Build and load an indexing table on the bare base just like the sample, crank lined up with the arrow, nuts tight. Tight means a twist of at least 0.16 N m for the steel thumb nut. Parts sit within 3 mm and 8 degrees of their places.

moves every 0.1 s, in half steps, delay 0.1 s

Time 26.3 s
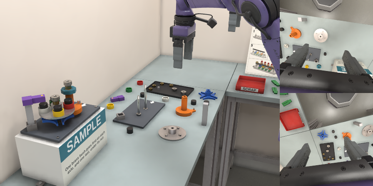C524 R596573579500600500455500411094e670556593 L532585501500600500455500410094e565525424

hold
B504500497
B515500488
B530499475
R494504506 B544499464
B554498457
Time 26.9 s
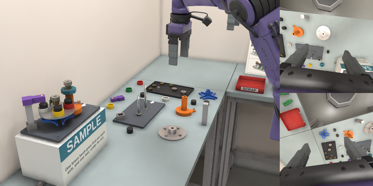C524 R595573586499600500450500414094e668556596 L525585512500600501450500414094e552525434

L495504509 B559498452
B560497451
B556498455
B547498463
B535499472
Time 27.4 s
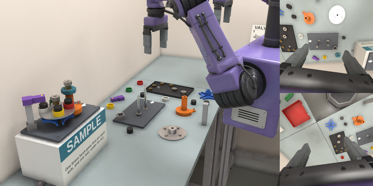C524 R589574609500600500436500423094e664556606 L508585548500600500436500423094e523525465

B521499484
R504496493 L503496490
hold
hold
hold
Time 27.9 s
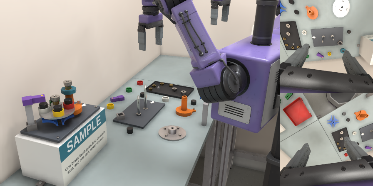C524 R589573612500600500434500425094e663556607 L506585553500600500434500425094e518525471

hold
R487516508500508500460 L487502489
R478534510500516500460 L476500469
R458562513500532500460 L455498439
R438588522500544500480 L434498417
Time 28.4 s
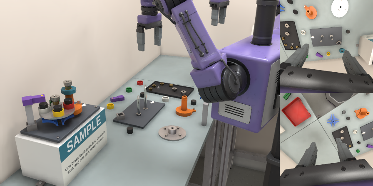C524 R586578614500600500429500430042e662557609 L503585550500600500434500425094e517524467

R420612531500556500500 L415500399e467512409
R410628536500564500500 L403500384e452528396
R406636537502568501500 L398502374e432554385
R404638536502570501500 L398500370498500499500e425574383
R404640536501570503500e422518527 L396502369e424592387
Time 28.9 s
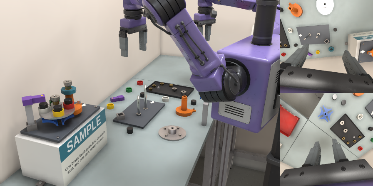C524 R569602620502600499406501466034e651560614 L485585528500600501434501425094e507531446

R403640538501572503500e416520525 L395502371e433598396
R403642540501572503500e408522523 L401502379e451592410
R403642540501570503500e400524518 L412502391e467580428
R403642540503570503500e393530511 L431502414e477564448
R405640538503570503500e391536506 L451500438e485546468
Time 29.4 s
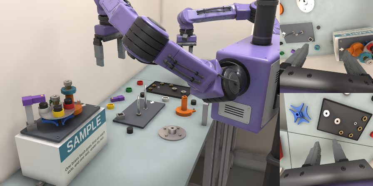C524 R550630628502600499401502513034e631563618 L467585505501600501434501425094e497548428

R415632535503564503500e396542502 L470500463
R427622531501556503500e408546497
R449600521501538503500e434542497
R470576513501522503500e456534498
R485544506e484518499
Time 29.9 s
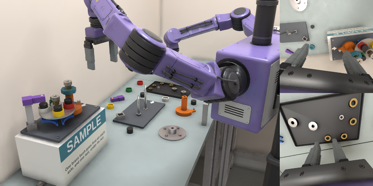C524 R536653633501600499411502546034e614572618 L463585500500600500434500425094e496552426

R495522503501504503500e496510501
R498508499501502503500
R500502500
hold
hold
R501512496
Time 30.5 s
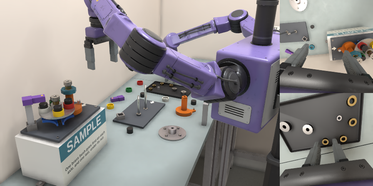C524 R536655633500600500412500548034e613573618 L463585500500600500434500425094e496552426

R504524495
R504534493
R503534497
R501526498
hold
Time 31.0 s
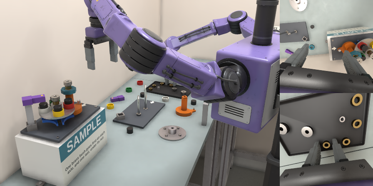C524 R536661633500600500412500548034e613575618 L463585500500600500434500425094e496552426

hold
R500502500502500501475
hold
hold
hold
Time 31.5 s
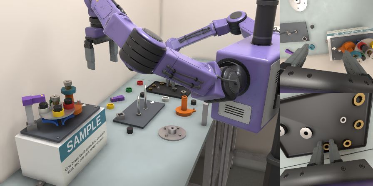C524 R536662632500600501412500548018e612575618 L463585500500600500434500425094e496552426

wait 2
R501482498
R496462492e506488500
R483440467498494499500
R469428439498488499500
R453426407498482499500
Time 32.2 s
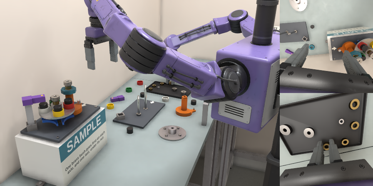C524 R534654629500600500411500546018e613571617 L463585500500600500434500425094e496552426

R439430383500478500500e454458472
R431436370500476500500e444464467
R429438363500474500500e437468462
R429438363500474500500e430470456
R430438361498474499500e428470449
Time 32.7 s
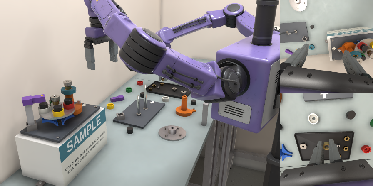C524 R521641604500600500405500530018e602564610 L463585500500600500434500425094e496552426

R430440361498474499500e424472442
R428440361500474500500e424476435
R428442361500474500500e422482428
R426446360499474502500e422488422
R427460358499472502500e419498414
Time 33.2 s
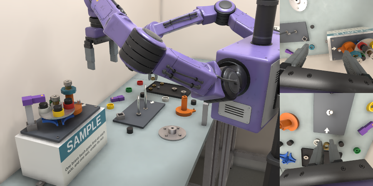C524 R507629576500600500401500513018e586559597 L463585500500600500434500425094e496552426

R425478356499472502500e419508406
R431502364497474501500e421522407
R439520379498478499500e434532413
R457534414499484502500e450534440
R474540450
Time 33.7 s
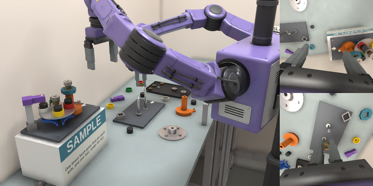C524 R494629551501600500400501496018e572563579 L463585500500600500434500425094e496552426

R488530479
hold
hold
R500502500
hold
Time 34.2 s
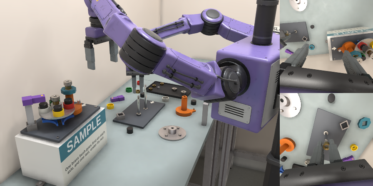C524 R492633548500600500400500494018e570565578 L463585500500600500434500425094e496552426

hold
R502502501
R504506499501498498500
R504510499
R503512497
R501514498
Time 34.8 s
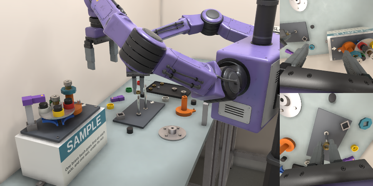C524 R493634548500600500400500494018e570566578 L463585500500600500434500425094e496552426

R501514498
R500514500
R502514501
R502516501
R502516501
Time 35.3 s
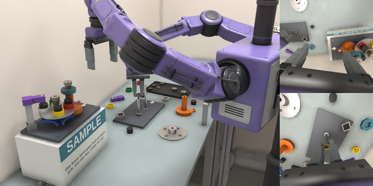C524 R493637547501600500400501494018e569567578 L463585500500600500434500425094e496552426

R500516500
R500514500
R500514500
R500514500
hold
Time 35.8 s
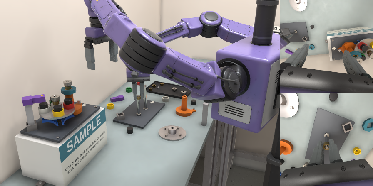C524 R493640548501600500400501494018e569568578 L463585500500600500434500425094e496552426

R500506500
hold
hold
hold
R500516500499500502500
R500530500e498518506
